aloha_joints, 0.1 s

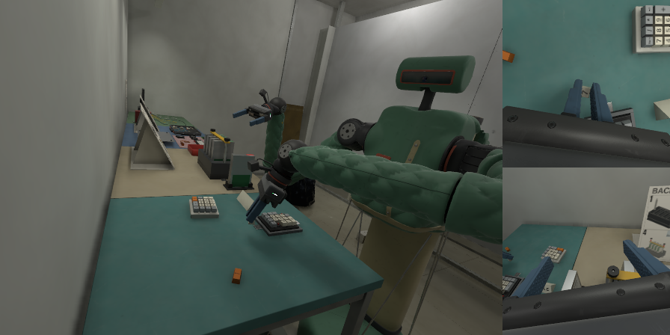R joints 14 40 33 144 -124 91 6, 564 -468 295, 93 13 -35, 18 -98 12, 110. L joints 91 30 -94 113 -113 72 58, 738 -50 71, 37 -20 -91, -48 -88 0, 15. Torso joints 597. Base. Camera 1094 442 391, -53 -80 -28, -84 51 15
[1.580, 0.528, -1.644, 1.977, -1.965, 1.263, 1.017, 0.13, 0.236, 0.697, 0.574, 2.520, -2.166, 1.586, 0.111, 1.00, 0.597, 0.000, 0.000, 0.000]

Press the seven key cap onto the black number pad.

[1.578, 0.562, -1.638, 2.013, -1.890, 1.186, 0.757, 0.10, 0.234, 0.696, 0.575, 2.520, -2.168, 1.585, 0.109, 1.00, 0.598, 0.000, 0.000, 0.000]
